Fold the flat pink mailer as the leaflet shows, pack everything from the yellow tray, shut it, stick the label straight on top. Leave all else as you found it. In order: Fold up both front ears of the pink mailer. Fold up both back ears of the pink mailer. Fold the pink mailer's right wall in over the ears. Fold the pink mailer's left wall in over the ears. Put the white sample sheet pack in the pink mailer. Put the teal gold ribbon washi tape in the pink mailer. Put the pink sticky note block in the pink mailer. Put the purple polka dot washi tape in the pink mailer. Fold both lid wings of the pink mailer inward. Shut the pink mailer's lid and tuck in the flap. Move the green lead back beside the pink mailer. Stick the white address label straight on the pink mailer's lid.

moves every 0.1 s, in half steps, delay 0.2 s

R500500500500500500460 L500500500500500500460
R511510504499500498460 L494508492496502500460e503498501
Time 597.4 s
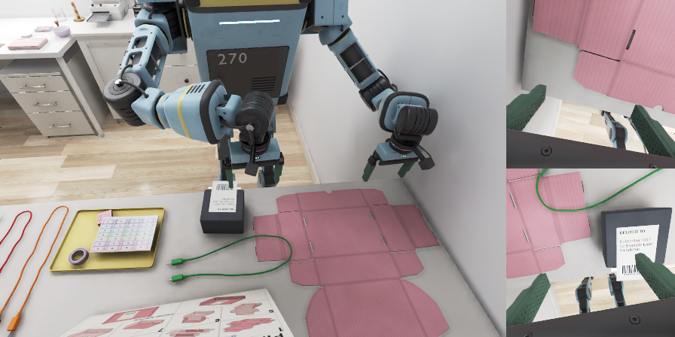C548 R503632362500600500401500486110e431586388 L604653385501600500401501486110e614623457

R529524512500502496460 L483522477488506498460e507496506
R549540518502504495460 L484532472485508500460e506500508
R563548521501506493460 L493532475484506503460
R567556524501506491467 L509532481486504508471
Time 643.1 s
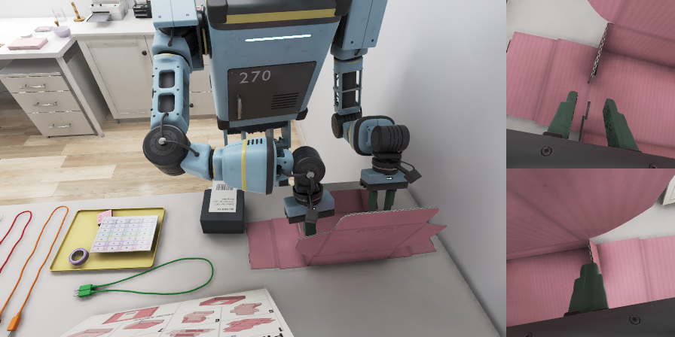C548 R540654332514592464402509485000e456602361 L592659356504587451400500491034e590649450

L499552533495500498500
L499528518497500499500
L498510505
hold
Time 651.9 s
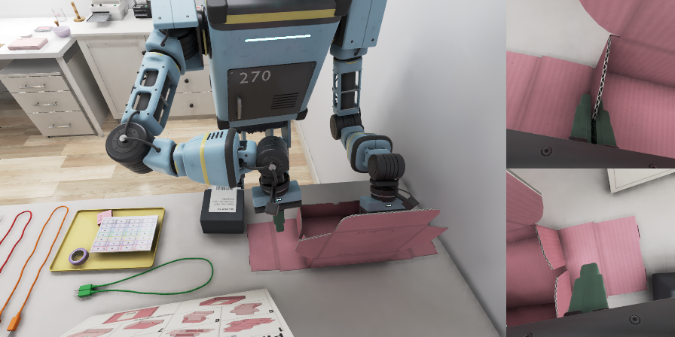C548 R520649338514595473401511490000e436601362 L593669339505582443400500491002e589648443

R435552486526498500500e452504516
R431554486528498499500e455506517
R441552490524498501500
R458542494519498503500
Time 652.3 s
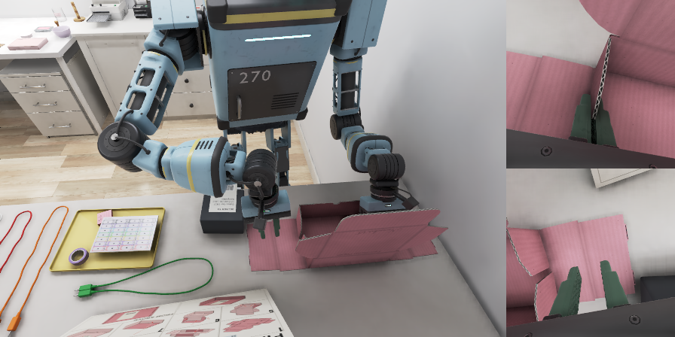C548 R510658335514598488401513491034e427602365 L593669339505582443400500491002e589648443

R479540496511500506500
R495542498508500508500
R502540499
R501532497
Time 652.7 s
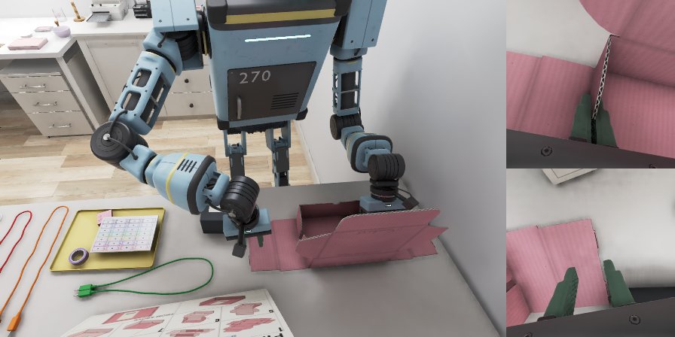C548 R502667334512599500401512491034e427605366 L593669339505582443400500491002e589648443

R500520500499500503500
hold
hold
hold
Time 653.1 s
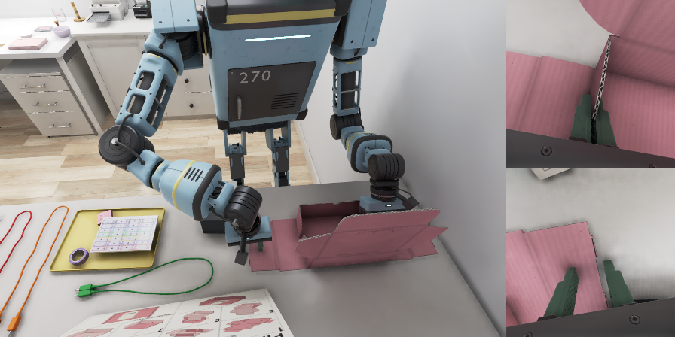C548 R502672334510600501401510491034e428606367 L593669339505582443400500491002e589648443

R506506499
R514506498
R519504498
R523504499
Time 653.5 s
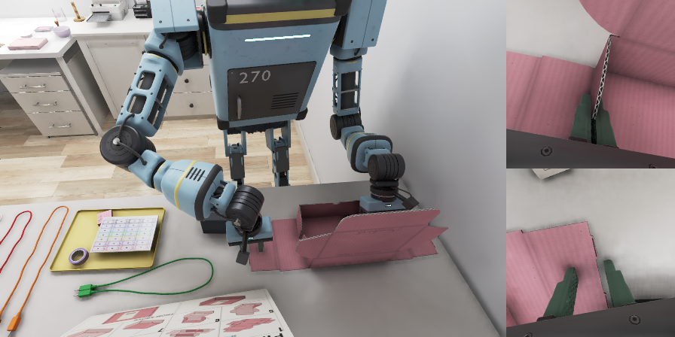C548 R503672334508600501401508492035e430606366 L593669339505582443400500491002e589648443

R519502498
hold
R511498500500500496500
R511494500
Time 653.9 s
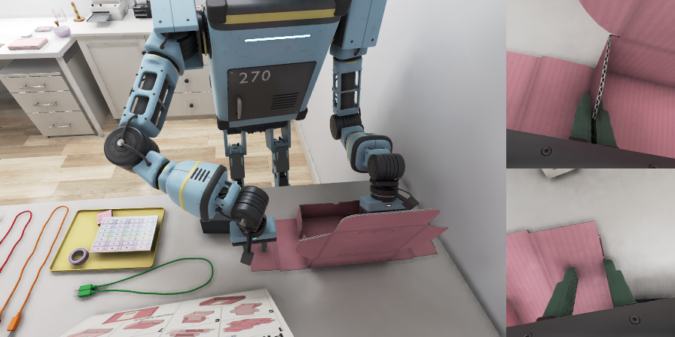C548 R505672334508600501401508492036e432607366 L593669339505582443400500491002e589648443

R513482501499500494500
R513468501499500492500
R518460501498498490500
R525456502497498488500
R534458503494500487500e496486495
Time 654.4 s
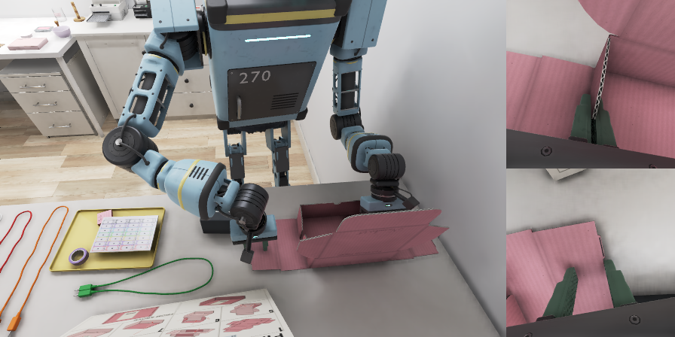C548 R506668334510599500401510492036e430605365 L593669339505582443400500491002e589648443

R538462503496500486500
R541468504496498486500
R536476504
R502492499493500499500
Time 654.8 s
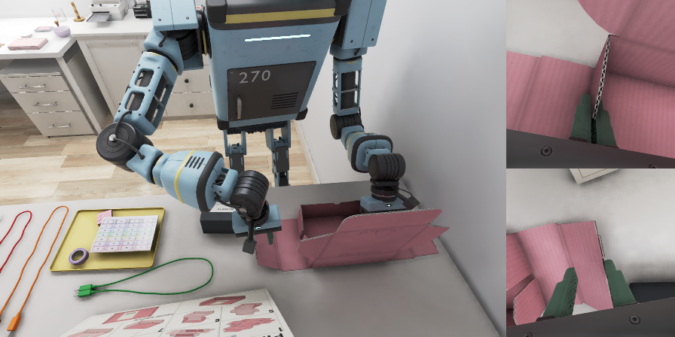C548 R510659334517598498402517491036e430602364 L593669339506582443400500491002e589648443

R459508496490502507500
R425516493488502512500
R416522492487502514500
R431532492487502514500
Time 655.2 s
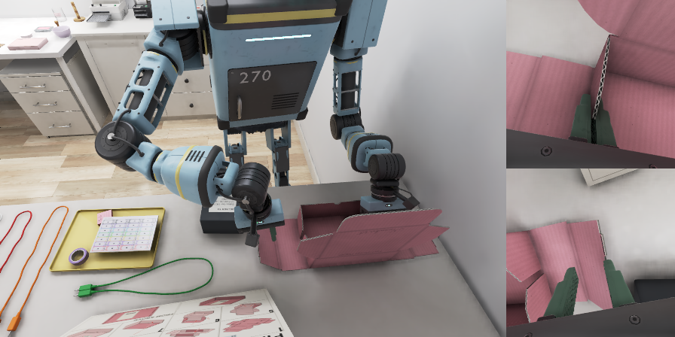C548 R507658334515598492401514490034e425602366 L593669339505582443400500491002e589648443

R452540494488502514500e479502511
R477546497489502511500e498508505
R494546496491502508500
R514526498493500503500
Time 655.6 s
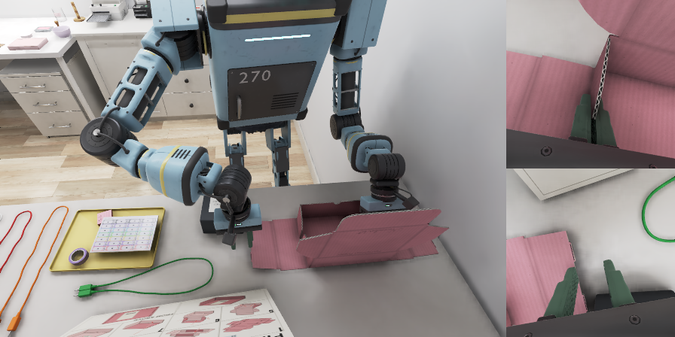C548 R494665332505598482400503491034e419602369 L593669339505582443400500491002e589648443

R527498497493498494500
R536480498491496484500
R546472502490494476500
R561468505487490469500
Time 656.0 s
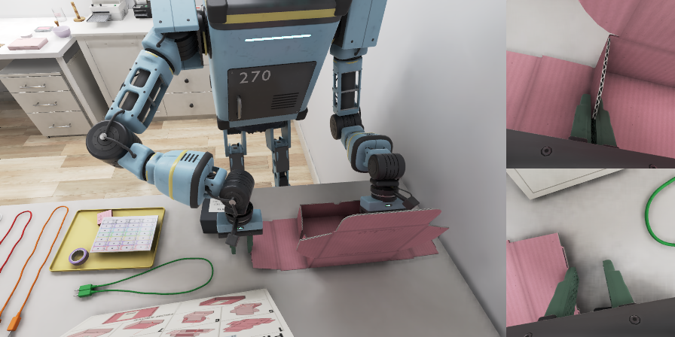C548 R496668332505597476400503491033e420604369 L593669339505582443400500491002e589648444

R572470506485486465500
R577476508487484464500
R569472503487486469500e500508504
R555472502489488474500
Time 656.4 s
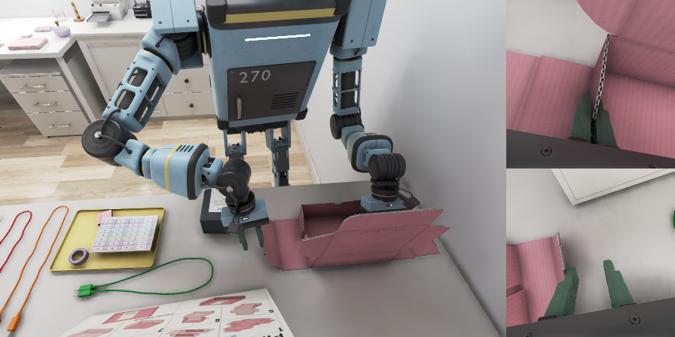C548 R508661332527590467404523483034e418606371 L594669339506582443400500491003e589648444

R546478502491490480500
R526488500495496489500
hold
hold
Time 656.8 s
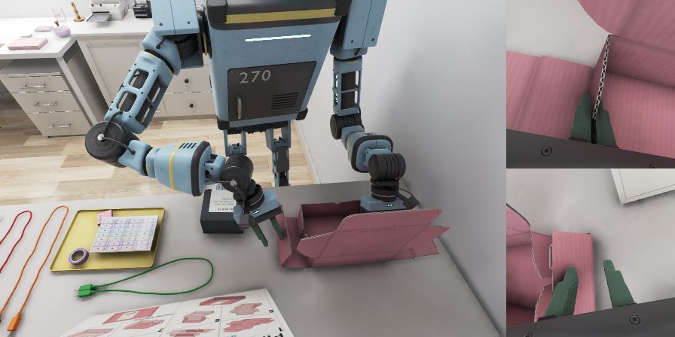C548 R518656333544582464411537474034e419607371 L594669339505582443400500491002e589648444

hold
R476496499508500503466
R452492501515504511500
R440498497520506516500
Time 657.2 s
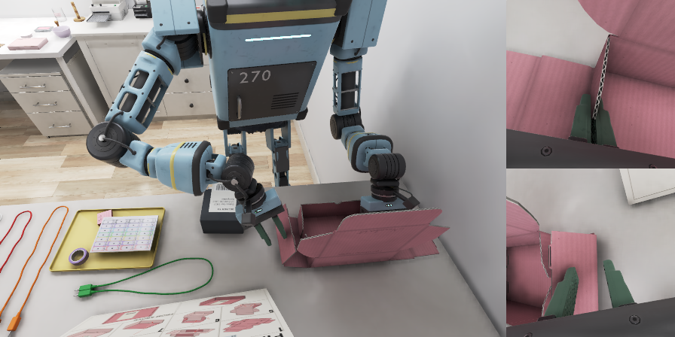C548 R519656333545582464411538474034e419607371 L594669339505582443400500491002e589648444

R441508495522506517500
R449522492522504517500
R461534491522504517500
R480546493521504513500
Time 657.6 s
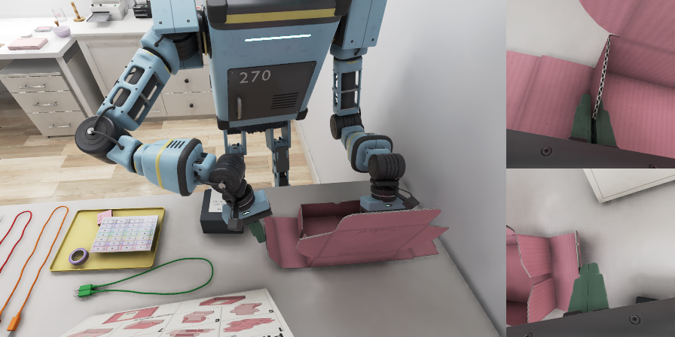C548 R506656333534591476406531483000e414602371 L593669339505582443400500491002e589648444

R495552498517502508500e524508490
R504554500515500504500
R511546500512500503500
R523532503509500501500
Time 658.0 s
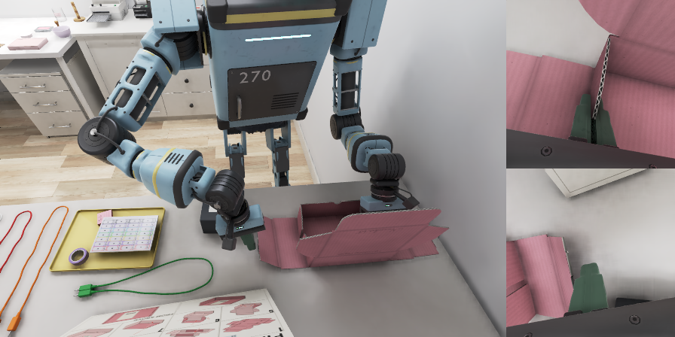C548 R502666332526596488404525488000e419604369 L593669339505582443400500491002e589648443

R533516506
R540506507501500497500
R547504508
R549502507501500497500
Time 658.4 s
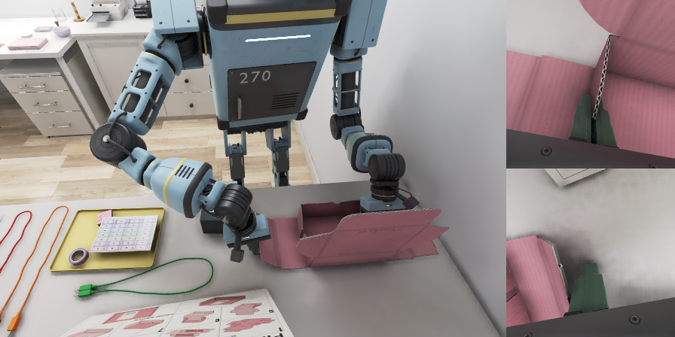C548 R507671332526596493404525490000e424606368 L593669339505582443400500491002e589648444

R543502508501500497500
R528502505
R513502501499500498500
R509494501495498493500
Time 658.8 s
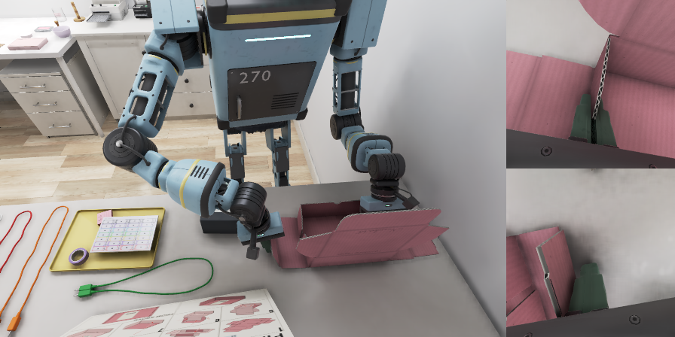C548 R516672335527596494404527490000e431608367 L593669339505582443400500491002e589648443

R508482499489498489500
R511474500483498486500
R513472501480496483500
R518466501474494481500e470498511
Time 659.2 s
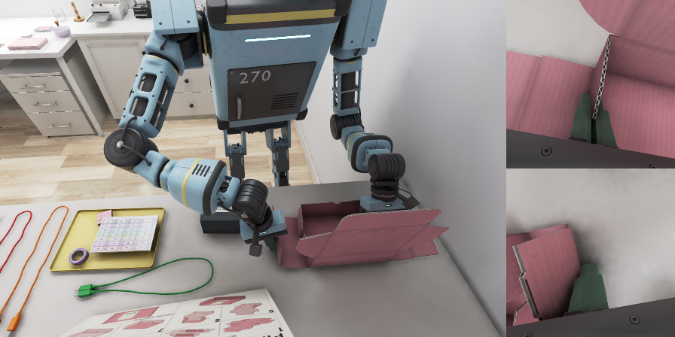C548 R518669335532594489406531488000e428609368 L593669339505582443400500491002e589648444

R528460499469494478500
R539462501467494479500
R548466501469494483500
R554472503472494486500
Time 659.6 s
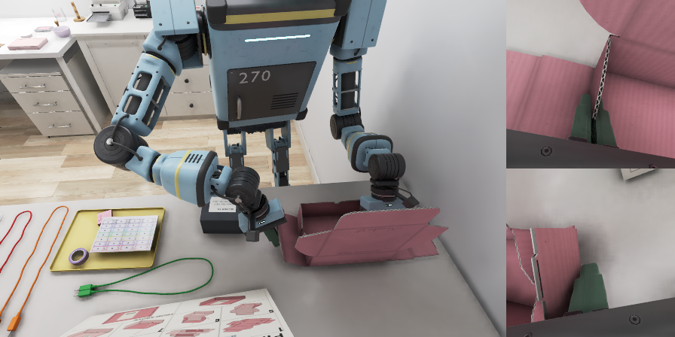C548 R521662335545586475411541479000e423609370 L593669339504581442400500492002e589648444

R547484504478496490500
R516496502492498497500
R483502501505502507500
R465500495509504511500
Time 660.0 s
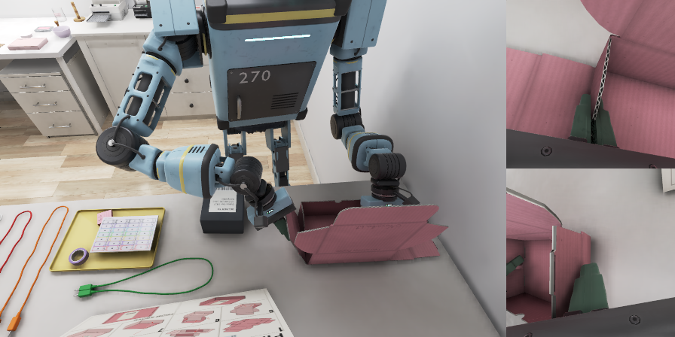C548 R529655335554578469416547472000e425610370 L593669339503582443400499493003e590648443

R467494494510504509500 L500512500
R479494496507502506500
R492498497
R499500498500500500500
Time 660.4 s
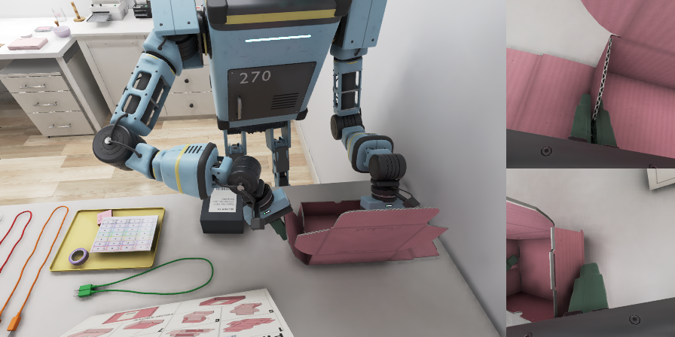C548 R523655335548584475413543478000e422607369 L593670339504582443400500492003e589648443

hold
R500502500501500497540e497494499
R500510500504496489540
R501518502507494482540
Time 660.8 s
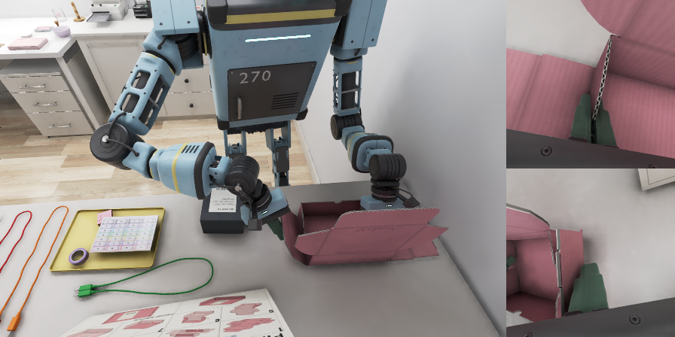C548 R523655335548584475413543478000e422606369 L593670339504582443400500492002e589648443

R502522504506494478533
R506516504502492480500
R519504505494494485500
R533492506484498494500
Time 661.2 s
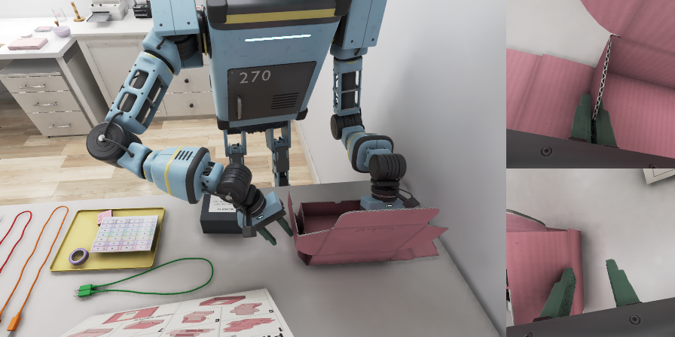C548 R523658335560578480420555476052e418609373 L593670339504582443400500492002e589648443

R543484508478500499500
R546482506476500499500
R552484504478500501500
R556486500481502502500
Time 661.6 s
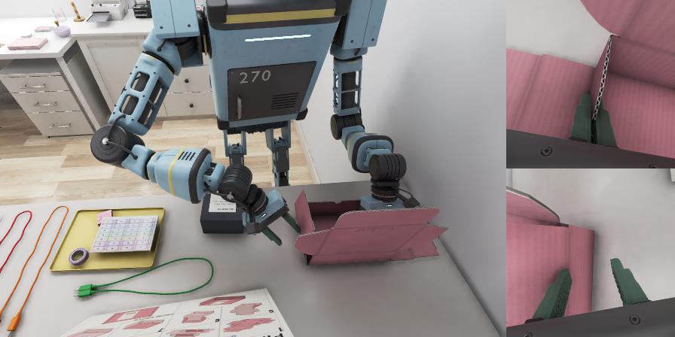C548 R529656337564572472423555468052e421613374 L593670339504582443400500492002e589648443

R561492505489502500500e554516490
R563498510496500500500
R541504504
R515506500
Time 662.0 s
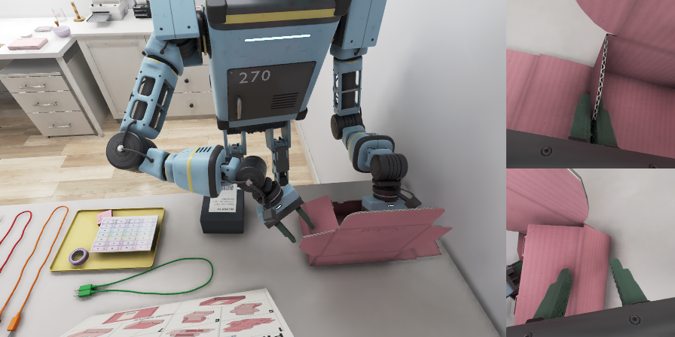C548 R540653337563569464422551463052e431616372 L594670339505582443400500491003e590648443

hold
hold
hold
hold
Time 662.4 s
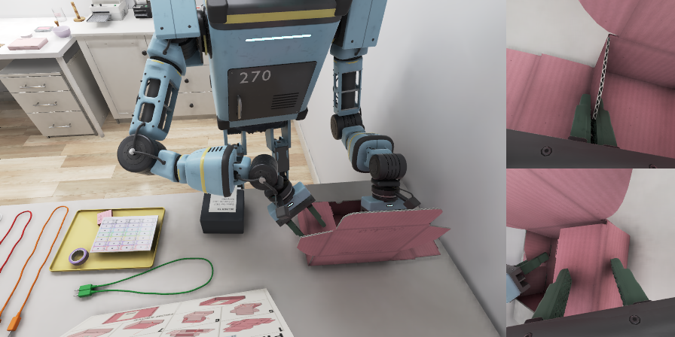C548 R543654338563569463422551463052e433617372 L594669339505582443400500491003e589648443

R496506495499506509482
R492512492498512520500
R491518489497518529500
R494520492497520534500
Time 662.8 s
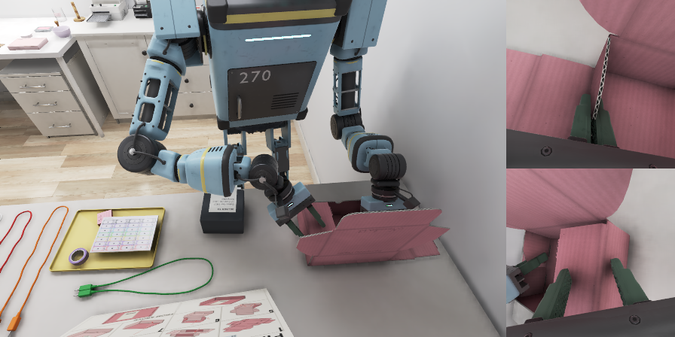C548 R542654337558571461419547465039e435617371 L593669339505582443400500491003e589648443

R496528491497522538500
R501530491497524538500e577492487
R501532491497524538500
R499532494497520534500
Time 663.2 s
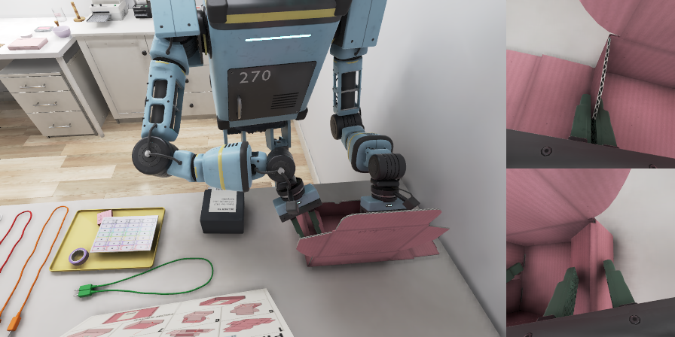C548 R542659336533582453406525477034e449616369 L593669339505582443400500491002e589648443

R498536496498516527500
R497534497500512520500
R497522497500506511500
hold
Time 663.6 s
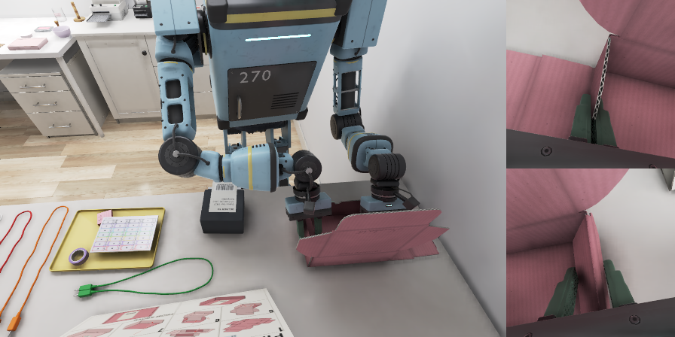C548 R542665335508585448401503490034e461616370 L593669339505582443400500491002e589648443

hold
R499502498
R497502499500500500466
R490502498498500501500
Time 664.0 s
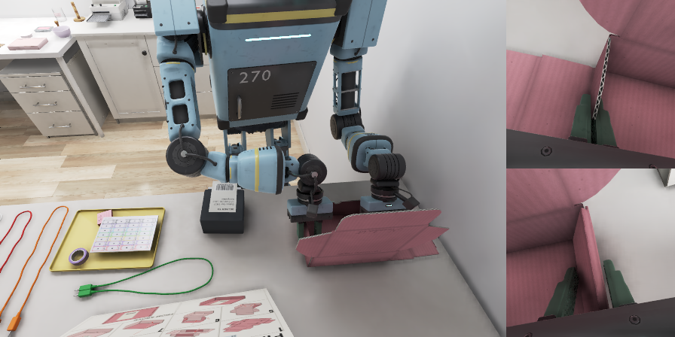C548 R541667335504585448400500492034e462616370 L593669339505582443400500491002e589648443

R483502496
R486500497
hold
hold
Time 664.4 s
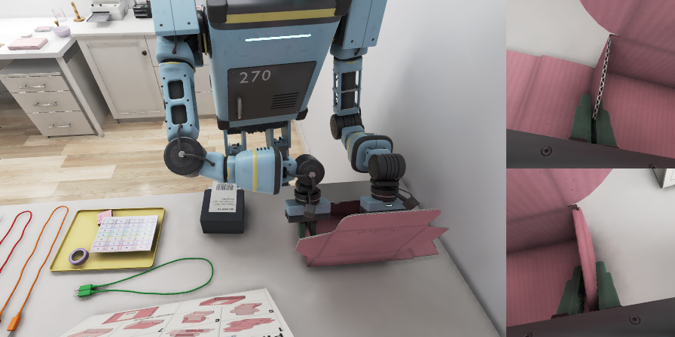C548 R539667335504585447400500492010e460617370 L593669339505582443400500491002e589648443

hold
hold
hold
hold
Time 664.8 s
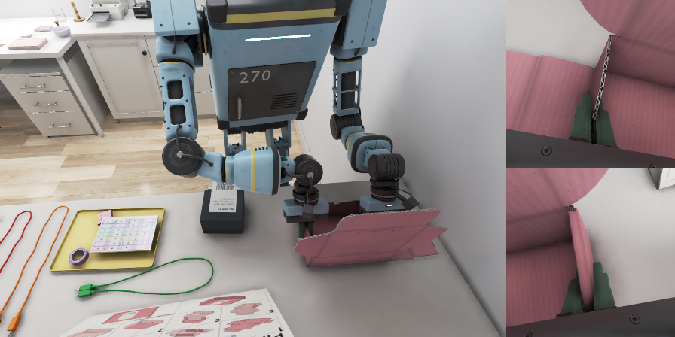C548 R539667335504585447400500492009e460617370 L593669339505582443400500491002e589648443

hold
R502508499499498498507 L500522500500498500507
R502516499 L500528500
R502524499 L500530500
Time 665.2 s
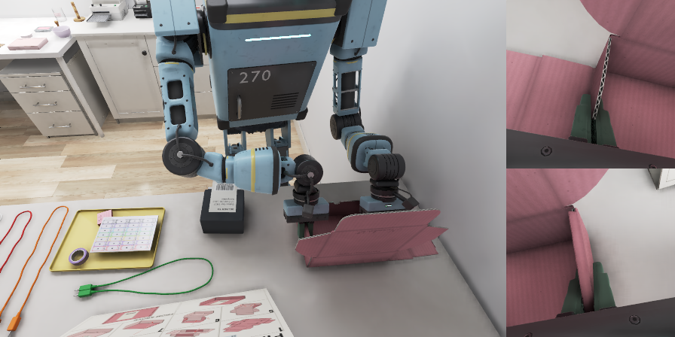C548 R539667335504585447400499492009e460617370 L593669339505582443400500491002e589648443

R502530499502500499507 L500530500500500500507
R502538499
R502542499502498499500
hold
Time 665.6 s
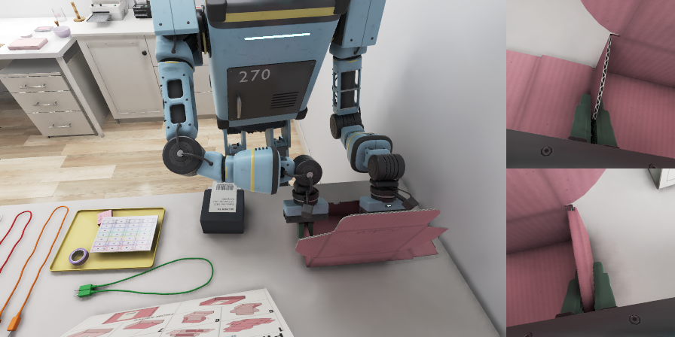C548 R539668335504584446400500493010e460617371 L593670339505582443400500491003e589647443

R501536497
hold
hold
hold
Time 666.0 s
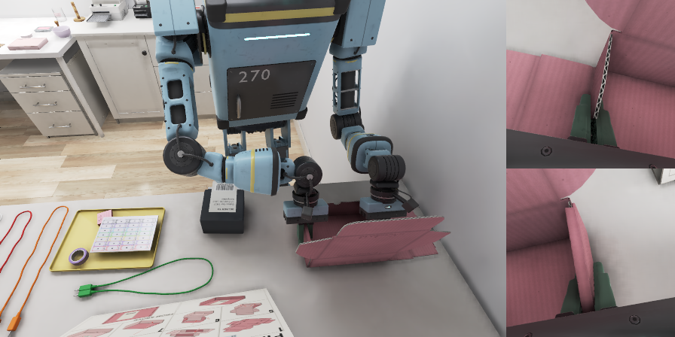C548 R539669335504586448400500493010e460618371 L593670339505583444400500491003e589647442

hold
hold
hold
R500538496
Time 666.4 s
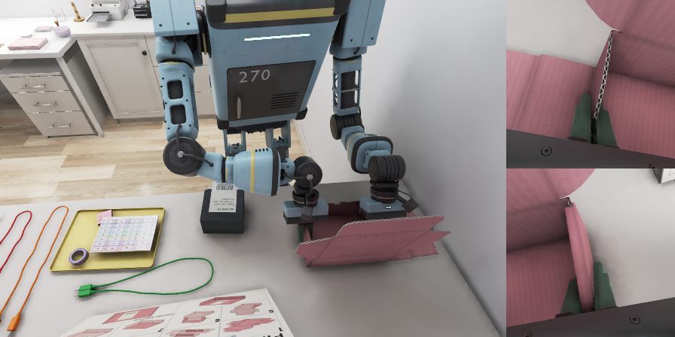C548 R539669335504586449400500493010e460618371 L593670339505583444400500491003e589647442

R500540496
R500542496496498500507
Re498508505
hold
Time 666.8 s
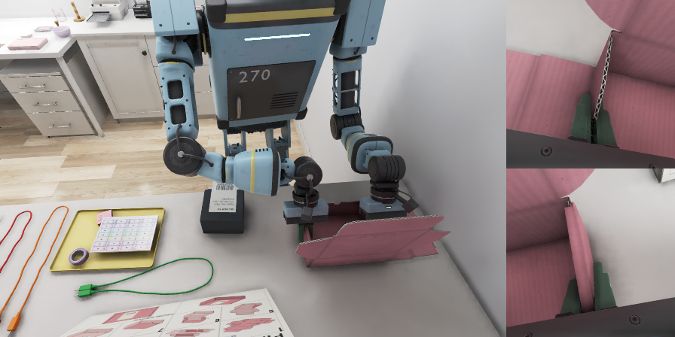C548 R539669335504586449400500493010e461618371 L593670339505583445400500491003e589647442

hold
hold
hold
L503504497500500500500
hold
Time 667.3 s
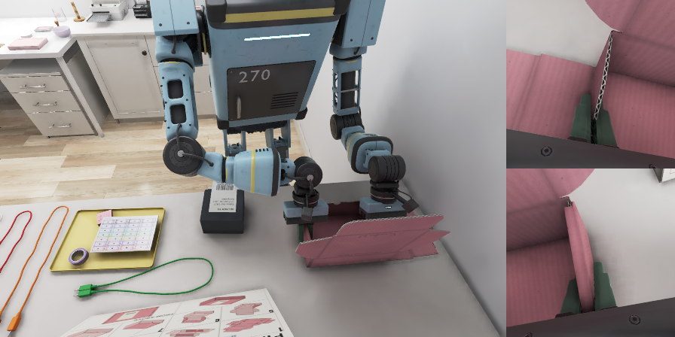C548 R539669335504586449400500493010e461617370 L593671339505583445400500491003e589647442

hold
hold
R500540496494498501490 L502504495498500501531
hold
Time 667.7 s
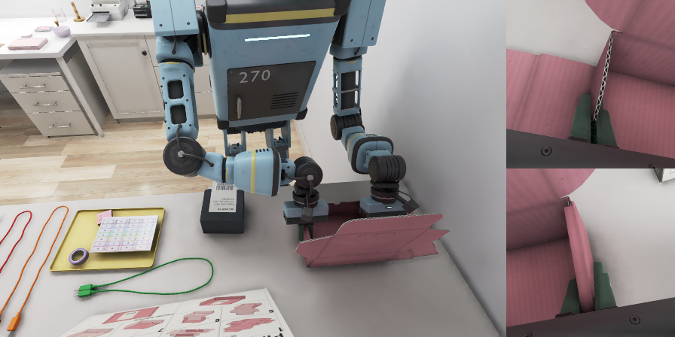C548 R539669335504586449400500493010e461617370 L593671339505584446400500491003e589647442

hold
hold
hold
hold
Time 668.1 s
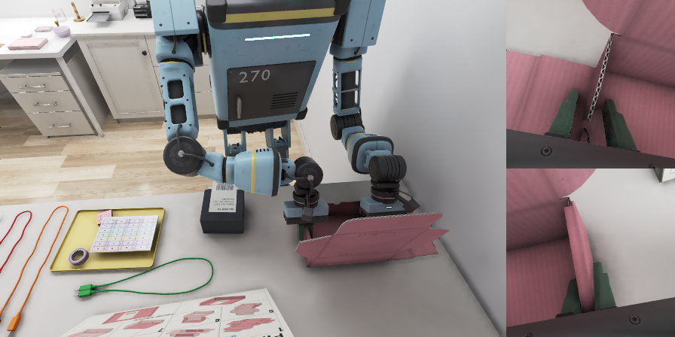C548 R539670335503586449400500493009e461617370 L593670339505583445400500491034e589647442

R500536496 L502502499
R500528496 L502492504
R500520496 L502476510502502499500
R501510497 L500460511504502500500
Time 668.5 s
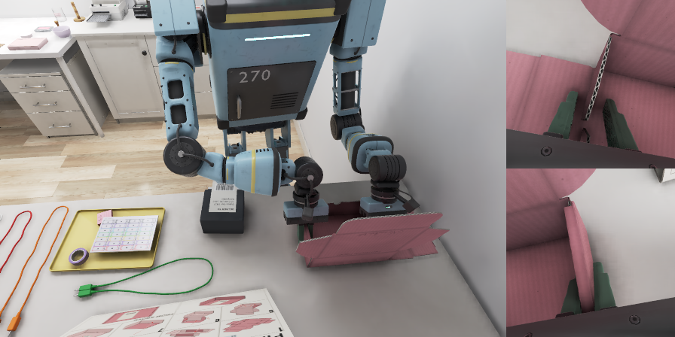C548 R539670335504586449400500492009e461617370 L593670339505583445400500491034e589647442

R501506497 L500448511509502501500
R501504497 L500438511513500501500
L500438511515500500500
R499508498497500499500 L499448509513500501500
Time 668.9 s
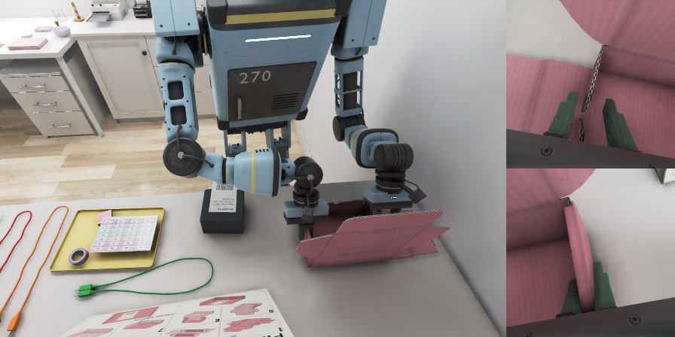C548 R539669335504585448400500492009e460617370 L593658342504586450400500492034e591646438

R497506497 L498464501512500503500
R489502494 L498486479515502509500
R477500488 L499504461516504513500
R460502478 L502512454520504516500
